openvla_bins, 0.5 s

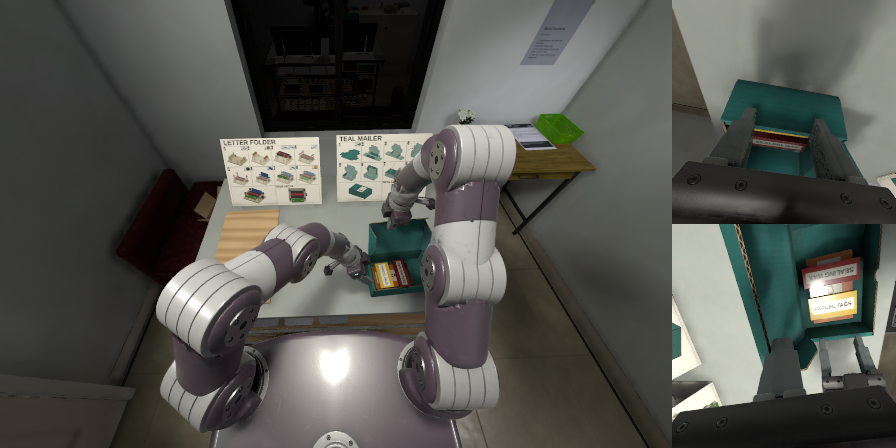R 185 4 801, 0 51 86, 11 86 -50, 0. L 109 172 865, 48 49 73, -10 -79 60, 60. Base. Camera 865, 0 -61 -80

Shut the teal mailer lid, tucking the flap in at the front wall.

133 137 124 125 129 127 0 128 128 128 128 128 128 163 128 128 128
